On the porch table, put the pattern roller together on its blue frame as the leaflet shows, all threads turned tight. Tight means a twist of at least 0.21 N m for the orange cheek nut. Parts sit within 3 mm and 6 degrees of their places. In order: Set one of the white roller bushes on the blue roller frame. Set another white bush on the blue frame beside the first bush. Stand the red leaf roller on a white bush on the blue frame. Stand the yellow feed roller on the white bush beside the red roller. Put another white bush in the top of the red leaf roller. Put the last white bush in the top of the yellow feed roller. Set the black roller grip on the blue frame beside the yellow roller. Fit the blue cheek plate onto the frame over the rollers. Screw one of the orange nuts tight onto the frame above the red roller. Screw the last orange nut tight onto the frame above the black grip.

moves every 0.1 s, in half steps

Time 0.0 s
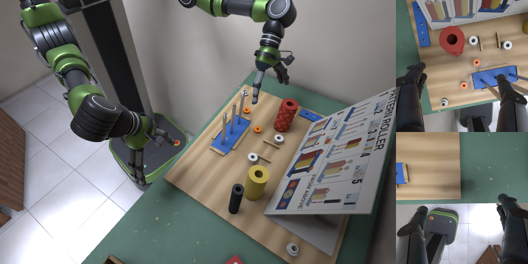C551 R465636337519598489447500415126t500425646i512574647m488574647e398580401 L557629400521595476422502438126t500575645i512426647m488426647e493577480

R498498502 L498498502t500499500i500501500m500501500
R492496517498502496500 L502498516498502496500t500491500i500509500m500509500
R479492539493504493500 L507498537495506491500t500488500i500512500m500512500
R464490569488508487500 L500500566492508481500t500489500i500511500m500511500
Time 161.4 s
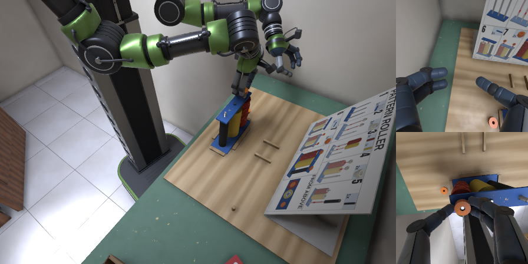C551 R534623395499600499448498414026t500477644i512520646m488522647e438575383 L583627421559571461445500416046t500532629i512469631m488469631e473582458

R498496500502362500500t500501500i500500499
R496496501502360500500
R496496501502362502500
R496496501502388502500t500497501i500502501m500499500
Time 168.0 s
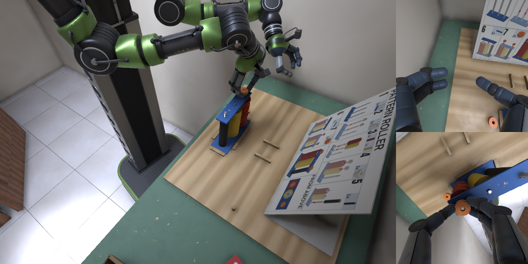C551 R534623395499600500411499454020t500480644i512517646m488519647e433577385 L583627421559571461445500416046t500532629i512469631m488469631e473582458

R498498502500472498500t500497500i500502500m500502500
R496498502500414498500t500496500i500502500m500502500
R496498502500378498500
R498498502502366498500
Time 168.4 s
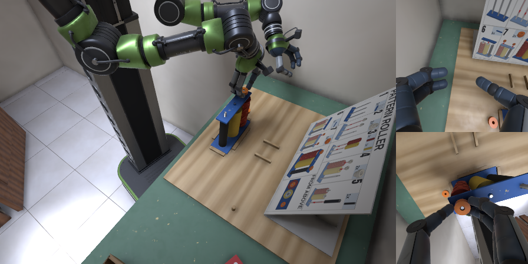C551 R534623395499600499432499426027t500476644i512520646m488522647e436576384 L583627421559571461445500416046t500532629i512469631m488469631e473582458

R498498500502362500500t500501500
R498498500502362500500i500500499
R496498501502360500500i500503500m500502500
R496496501502368502500t500501501i500498501m500496500
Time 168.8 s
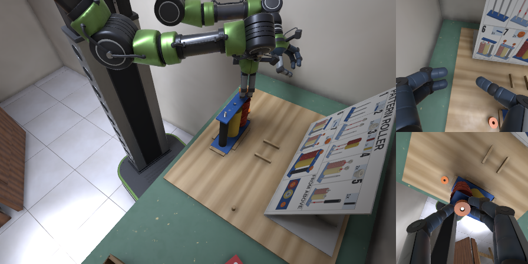C551 R534624395501600499508499400027t500477644i512520646m488522647e448570382 L583627421559571461445500416046t500532629i512469631m488469631e473582458

R494496501500408502500t500502501
R496496501500454502500t500503501
Rt500501501i500499500m500499500
R496498501500506502500t500507498i500495498m500493498
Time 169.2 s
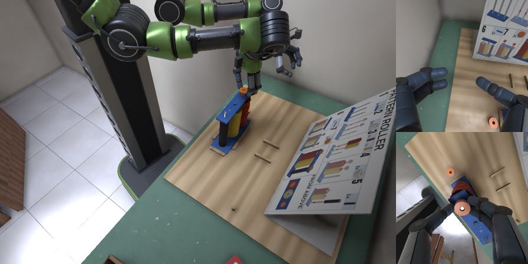C551 R534623395501600500546500411024t500478646i512519647m488520647e455565382 L583627421559571461445500416046t500532629i512469631m488469631e473582458

R496498501500546500500t500514495i500489496m500488496
R498500500500590500500
R498498500500620500500t500510497i500492498m500490497
R498498500500632500500t500510497m500490497
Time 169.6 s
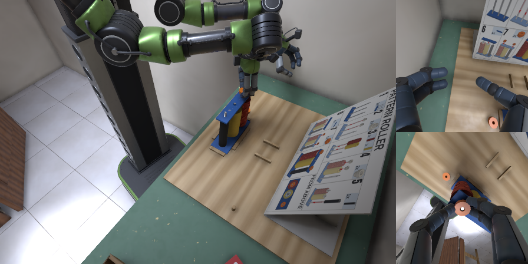C551 R534623395500600499506499400020t500480645i512517646m488519647e449569382 L583627421559571461445500416046t500532629i512469631m488469631e473582458

R498498500500636498500m500489497
R498498500500636498500t500511496
R498498500500636498500t500510497m500490497
R498498500502628498500t500509497i500494498m500491497
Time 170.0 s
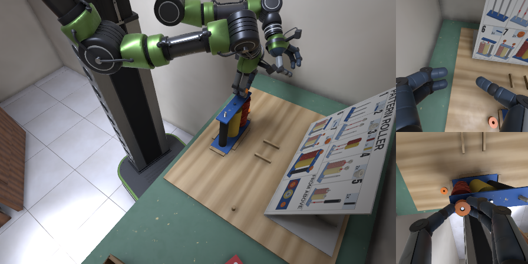C551 R534623395498600499432498427020t500480645i512517646m488519647e437575384 L582627421559571461445500416046t500532629i512469631m488469631e473582458

R498496502501592496500t500508497
Rt500507497m500492497
Rt500507498i500494498
hold
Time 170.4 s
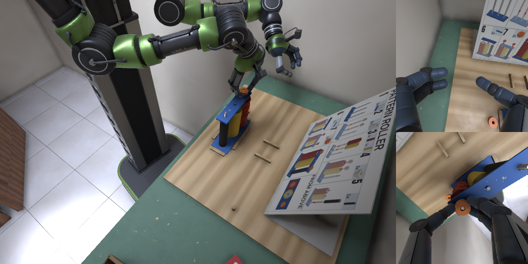C551 R534623395500600501408500460021t500480645i512517647m488519647e432577385 L582627421559571461445500416046t500532629i512469631m488469631e473582458

Rt500508498i500493498m500490497
Rt500509497
R498498502t500504499i500496499m500495499
R498498502498500500500t500499500i500499500m500499500
R498498502498476500500t500498500i500501500m500501500
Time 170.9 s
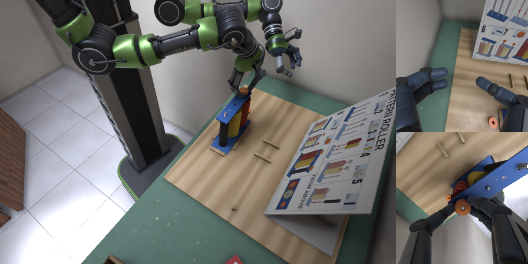C551 R534623395500600500408500460023t500479645i512518647m488520647e432577385 L583627421559571461445500416046t500532629i512469631m488469631e473582458

R496500502498432500500t500497500i500503500m500503500
R496500502500392500500t500496500i500504500m500504500
R498500500500370500500
R498498500502362500500t500499500i500504500
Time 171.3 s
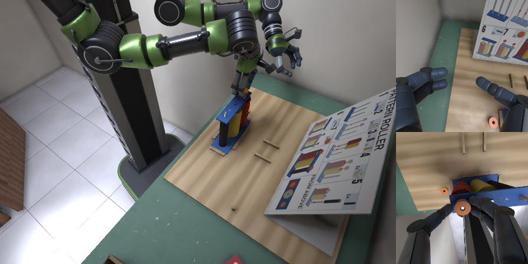C551 R534624395500600499448499414030t500475645i512522647m488524647e437575383 L583627421559571461445500416046t500532629i512469631m488469631e473582458

R498496500502360500500m500501499
R496496501502362502500t500499500
R496496501502362502500t500499500
R494496501502386502500t500504501i500494500m500495500
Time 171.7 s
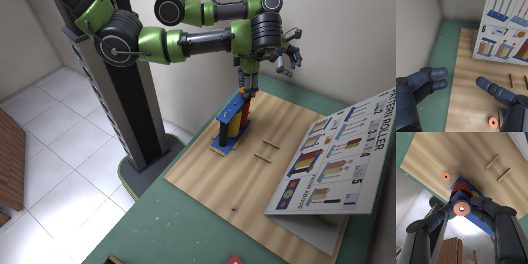C551 R534624395501600499528499404032t500475645i512524647m488524647e450569382 L583627421559571461445500416046t500532629i512469631m488469631e473582458

R494496503502430502500t500504500
R494498501500472502500t500505500m500495500
R496498501t500503499i500497499m500498499
R496498499500526502500t500509497i500494498m500494498
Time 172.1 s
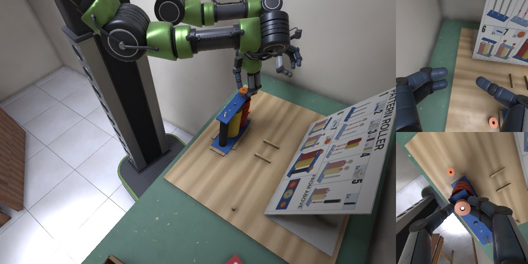C551 R534623395500600500546500411024t500478646i512519647m488520647e455565382 L583627421559571461445500416046t500532629i512469631m488469631e473582458

R498498500500570500500t500514494i500490496m500490496
R498498500500608500500t500514494i500490496m500489496
R498498500500628500500t500514495i500489497m500489497
R498498498500636500500t500515495i500489496m500488496
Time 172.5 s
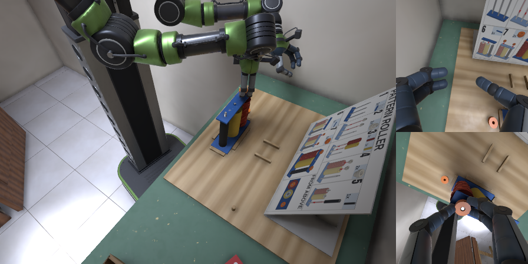C551 R534624395499600499486499401020t500480644i512517646m488519646e447570382 L583627421559571461445500416046t500532629i512469631m488469631e473582458

R498496498500638498500t500516494i500488496m500487496
R498498500500638498500m500488496
R498498500499636496500t500515494i500489496
R498496500501612496500t500508497i500494498m500494498
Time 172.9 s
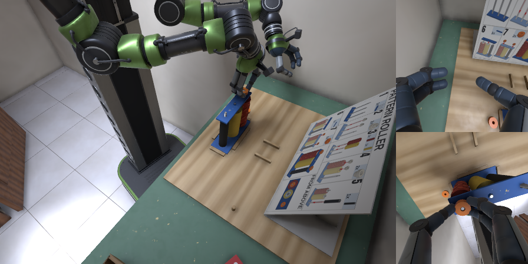C551 R534624395498600499419498442020t500480644i512517646m488518646e436576384 L583627421559571461445500416046t500532629i512469631m488469631e473582458

R498496500501570496500t500499500i500499500m500499500
R498496502500508498500t500498500i500501500m500501500
R498498502500442498500t500497500i500502500m500503500
R498498502500394498500t500497500i500503500m500503500
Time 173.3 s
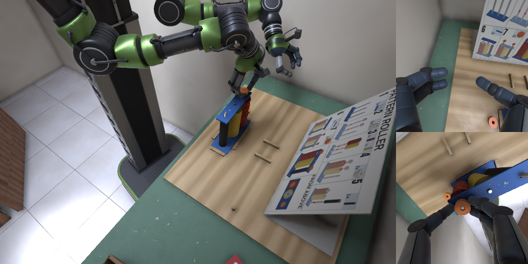C551 R534623395499600500419499441026t500477645i512520647m488521646e433577385 L582627421559571461445500416046t500532629i512469631m488469631e473582458

R498498500500370498500
R498498502502364500500i500503500
R496498501502362500500i500503500m500502500
R496498501502362500500t500499501i500503500
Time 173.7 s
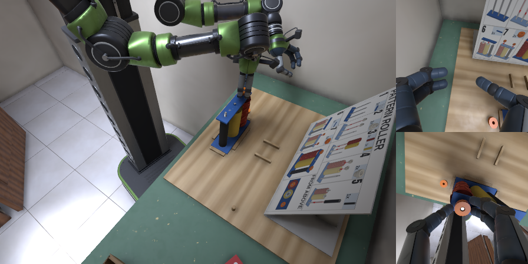C551 R534624395500600499487499401030t500476645i512523647m488523646e443572382 L583627421559571461445500416046t500532629i512469631m488469631e473582458

R496496501502362500500
R496496501502386502500t500503501i500495500m500496500
R494496503500430502500t500505500i500495500
R494498501500472502500t500505500i500495500m500496500
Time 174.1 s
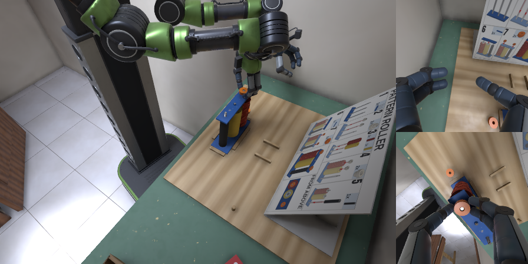C551 R534623395501600500546500411025t500478646i512520647m488521646e455566382 L583627421559571461445500416046t500532629i512469631m488469631e473582458

Rt500502499i500499500m500499500
R496498499500526502500t500509497i500494498m500494498
R498498498500570500500t500516494i500489496m500488496
R498498498500608500500t500517493i500488495m500487495
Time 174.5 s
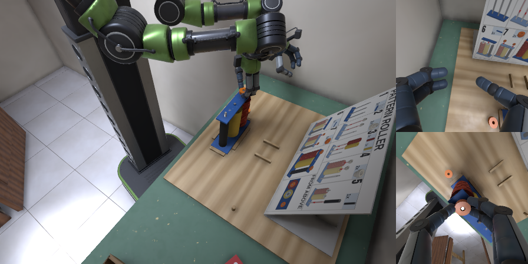C551 R534624395500600500525500403020t500480645i512518646m488519646e453567382 L583627421559571461445500416046t500532629i512469631m488469631e473582458

R498498498500628500500i500487496
R498498500500636500500t500515494i500488496m500489496
R498496500500638498500m500489497
R498496500500638498500i500489496
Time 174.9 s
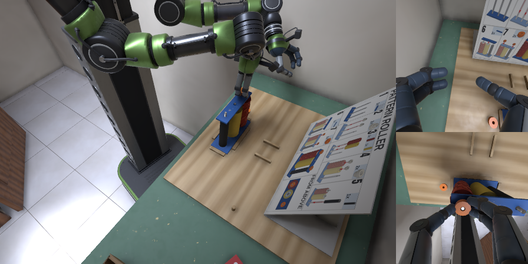C551 R534624395499600499448499415020t500481645i512517646m488519646e441574383 L583627421559571461445500416046t500532629i512469631m488469631e473582458

R496496501500638498500
R498496500501612496500t500508497i500494498m500494498
R498496500501570496500t500500499i500499500m500500499
R498498500499508496500t500498500i500501500m500501500
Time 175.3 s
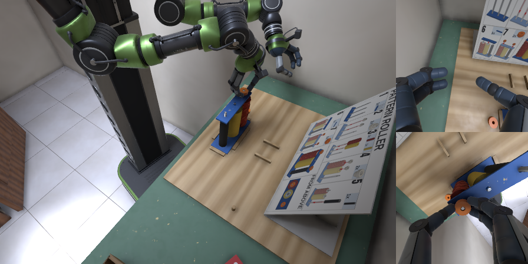C551 R534624395499600500410499457022t500479644i512518646m488520646e433577385 L583627421559571461445500416046t500532629i512469631m488469631e473582458

R496498502500442498500t500497500i500503500m500503500
R496498502500396500500t500498500i500503500m500503500
R498498502500372500500
R498498500502364498500t500499500m500501500
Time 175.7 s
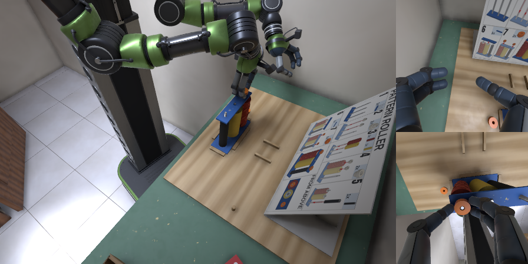C551 R534624395499600499448498414027t500477645i512521646m488522646e438575383 L583627421559571461445500416046t500532629i512469631m488469631e473582458

R498498500502362500500i500503500m500501500
R496496501502360500500t500498500m500501500
R496496501502360502500t500498501
R496496501502386502500t500503501i500495500m500496501
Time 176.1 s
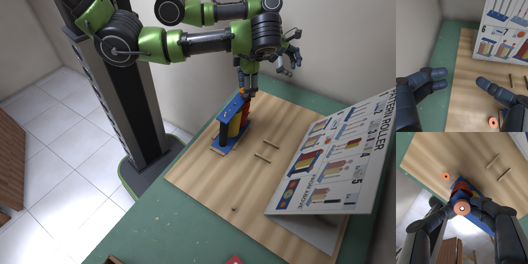C551 R534624395501600499528499404031t500475645i512524646m488523646e450569382 L583627421559571461445500416046t500532629i512469631m488469631e473582458

R496496502502432502500i500495501m500496501
Rt500505500i500495500
Rt500503499i500498499m500498499
Rt500509497i500494498m500493498
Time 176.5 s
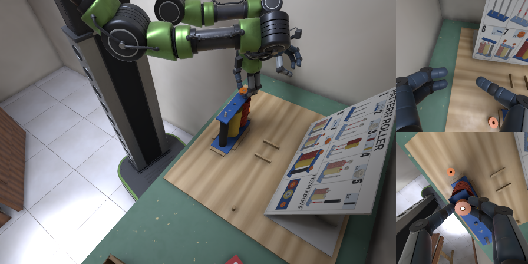C551 R534624395500600500547500412023t500479645i512519647m488520647e455565382 L583627421559571461445500416046t500532629i512469631m488469631e473582458

Rt500511496i500492497m500490497
Rm500491497
Ri500491497m500491497
R498498498500508500500t500510497
R498498498500546500500
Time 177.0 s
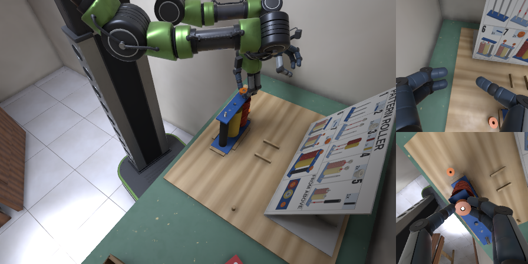C551 R534624395500600500544500410021t500480645i512518646m488519646e455565382 L583627421559571461445500416046t500532629i512469631m488469631e473582458

R498498498500590500500
R496498501500620500500
R498498500500632498500
R498498500500636498500t500512496m500490497
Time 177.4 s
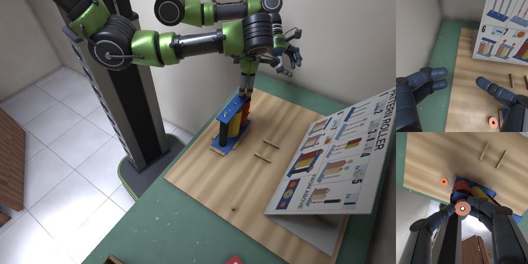C551 R534624395499600499477499403020t500480645i512518646m488519646e446571382 L583627421559571461445500416046t500532629i512469631m488469631e473582458

R498498500500638498500
R498498500500638498500
R498498500500630498500t500509497i500494498m500493498
R498496500501592496500t500503499i500498499m500498499
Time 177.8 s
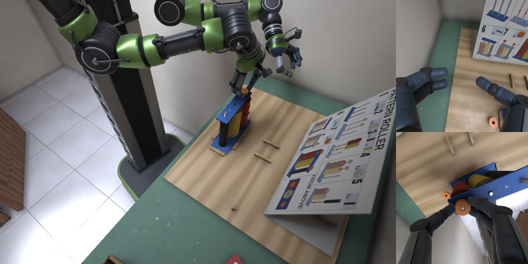C551 R534624395498600500414498449021t500480645i512518646m488519646e435576384 L583627421559571461445500416046t500532629i512469631m488469631e473582458

R498496500499542496500t500499500i500501500m500501500
R496498501500472498500t500497500i500502500m500502500
R496498502498414498500t500496500i500503500m500503500
R496500501500380500500i500503500m500503500
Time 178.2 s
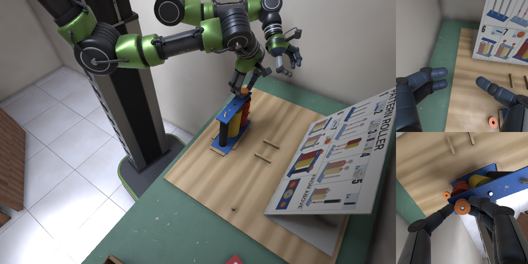C551 R534624395499600499425499433027t500477645i512521646m488522647e434576384 L582627421559571461445500416046t500532629i512469631m488469631e473582458

R496500501502366500500t500498500
R498498500502362500500i500502500m500502500
R498496502502360500500i500502500
R496496501502362500500t500499500
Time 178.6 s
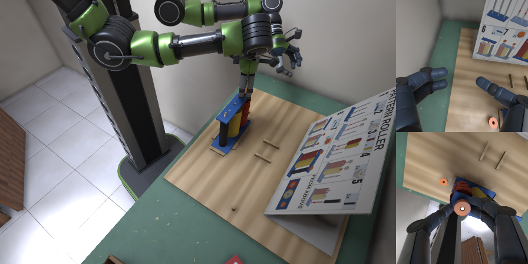C551 R534624395501600499498499400031t500475645i512523646m488524647e445571382 L583627421559571461445500416046t500532629i512469631m488469631e473582458

R496496501502370502500t500503500i500496500m500496500
R496496501502408502500t500504500m500495500
Rm500495500
R496498501500486502500t500501500i500500501m500499500
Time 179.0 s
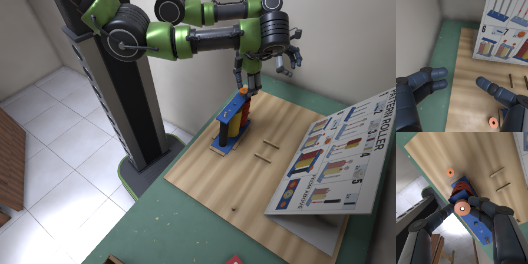C551 R534624395501600500546500411024t500478645i512520646m488520647e455565382 L583627421559571461445500416046t500532629i512469631m488469631e473582458

R496498501500506502500t500505498i500496499m500496498
R496498501500546500500t500512496i500491497m500491497
R498498500500590500500t500508498i500494498m500493498
R498498500500622500500t500509497i500494498m500492498
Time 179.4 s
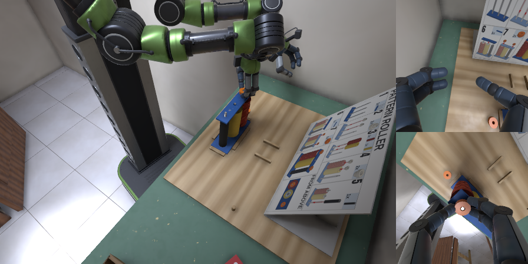C551 R534624395500600500516500401021t500480645i512518646m488519646e452568382 L583627421559571461445500416046t500532629i512469631m488469631e473582458

R498498500500634500500t500510496i500493497m500491497
R498498500500636498500t500512495i500492497m500490496
R498498500500636498500t500513495i500491497m500489496
R498498500500636498500t500515494i500490496m500488495
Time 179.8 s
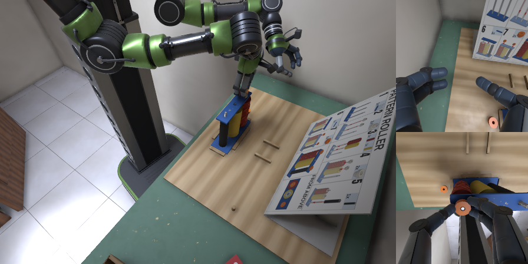C551 R534624395499600499439499421020t500481644i512518646m488518646e439574383 L583627421559571461445500416046t500532629i512469631m488469631e473582458

R498498500500628498500t500512496i500491497m500490497
R498496500499590496500t500504499i500497499m500497499
R498496500499540496500t500499500i500501500m500501500
R496498501500472498500t500497500i500502500m500502500
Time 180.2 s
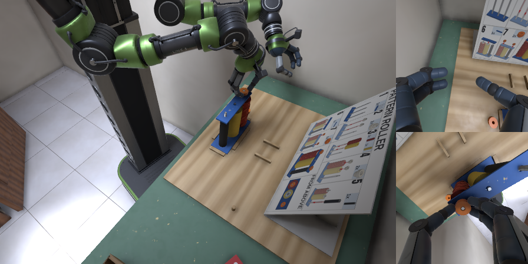C551 R534624395500600500410500457023t500479644i512519646m488520646e433577385 L582627421559571461445500416046t500532629i512469631m488469631e473582458

R496498502500416500500t500497500i500503500m500502500
R496500502500380500500i500502500
R496500501500366498500
R498498500502362498500i500502500m500502500
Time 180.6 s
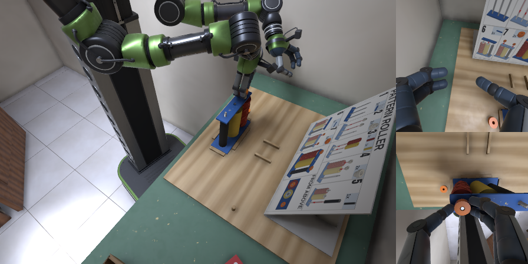C551 R534624395500600499457499410027t500477644i512521646m488522646e439574383 L583627421559571461445500416046t500532629i512469631m488469631e473582458

R496496501502360500500t500499500i500502500m500502500
R496496501502360502500i500502500
R496496501502370502500t500502501i500497500m500496500
R496496502502410502500
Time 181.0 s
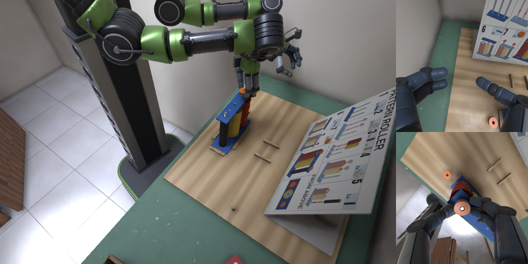C551 R534624395501600500535499406027t500477645i512522646m488522646e452568382 L583627421559571461445500416046t500532629i512469631m488469631e473582458

R496496501500454502500t500503501
Rt500499500i500501500m500501500
R496498501500506502500t500508497i500495498m500494498
R496500501500546500500t500513495i500491497m500490497
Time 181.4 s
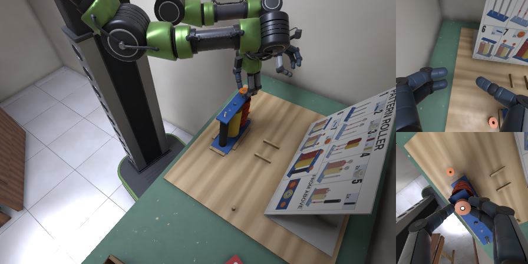C551 R534624395500600500543500410022t500480645i512519645m488519646e455565382 L583627421559571461445500416046t500532629i512469631m488469631e473582458

R498500500500590500500t500511496i500492498m500491497
R498498500500620500500t500512496i500492498m500490497
R498498500500632500500t500513495i500491497m500489496
R498498500500636498500t500515494i500489497m500487496
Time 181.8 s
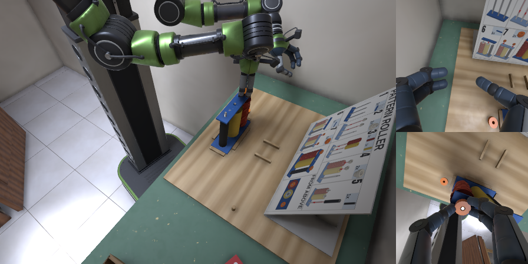C551 R534624395499600499476499403020t500481644i512518645m488518646e446571382 L583627421559571461445500416046t500532629i512469631m488469631e473582458

R498498500500636498500t500517493i500488496m500486495
R498498498500636498500t500518493i500487496m500485495
R498498500499628496500t500519492i500486495
R498498500499592496500i500487495
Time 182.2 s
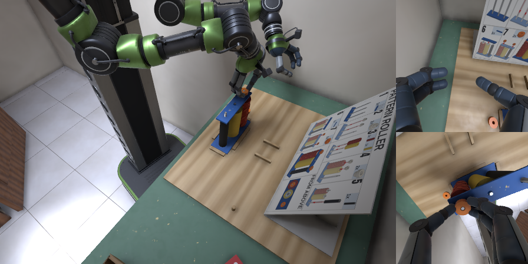C551 R534624395499600500414499448019t500481644i512517645m488518646e435576384 L583627421559571461445500416046t500532629i512469631m488469631e473582458

Rt500518493
Rt500517493
R498498500500504498500
Rt500516494i500488496m500486495
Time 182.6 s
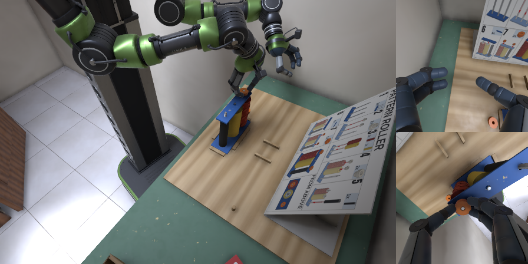C551 R534624395500600500408500460019t500481644i512517645m488518646e432577385 L583627421559571461445500416046t500532629i512469631m488469631e473582458

hold
Rt500508497i500494498m500493498
Rt500500499i500499500m500499500
R496498501500476500500t500499500i500501500m500501500
R496498501500432500500t500498500i500502500m500502500
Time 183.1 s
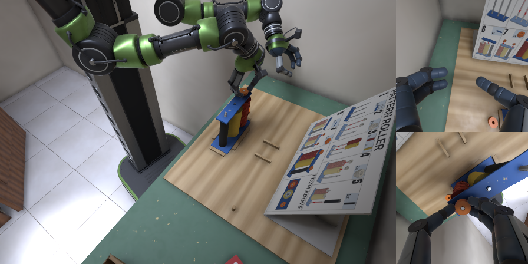C551 R534624395500600500412500453023t500479644i512519646m488520646e432577385 L582627421559571461445500416046t500532629i512469631m488469631e473582458

R496500502500392500500t500498500i500502500m500503500
R496500501500372500500m500502500
R498498502502364500500
R498496500502362500500i500502500m500502500
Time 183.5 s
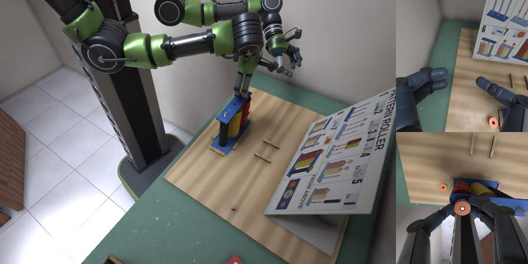C551 R534624395500600499467499406027t500477644i512521646m488522646e440574383 L583627421559571461445500416046t500532629i512469631m488469631e473582458

R496496501502362500500
R496496501502362502500t500499501i500502500
R496496501502386502500t500502501i500497500m500496500
R496496501502432502500t500497501
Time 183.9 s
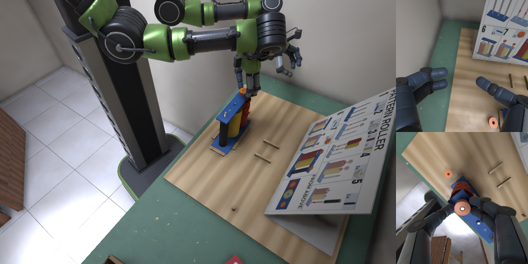C551 R534624395501600500541500409027t500477645i512521646m488522646e453567382 L583627421559571461445500416046t500532629i512469631m488469631e473582458

Ri500497501
Rt500502500i500499500m500499500
R496500501500524500500t500513496i500493498m500492497
R498500500498568500500t500524491i500485494m500484494
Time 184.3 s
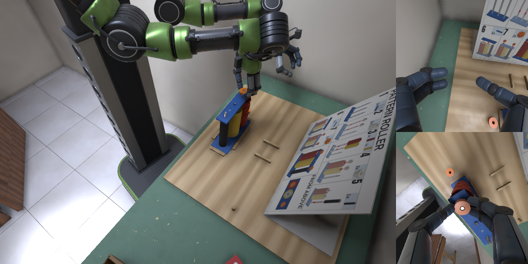C551 R534624395500600500539500408021t500480644i512518646m488519646e455566382 L583627421559571461445500416046t500532629i512469631m488469631e473582458

R498500500500608500500t500524489i500483493m500482493
R498498500500630500500t500520491i500486494m500484494
R498498500502636500500t500520492i500485494m500483494
R498498498500636498500t500519492
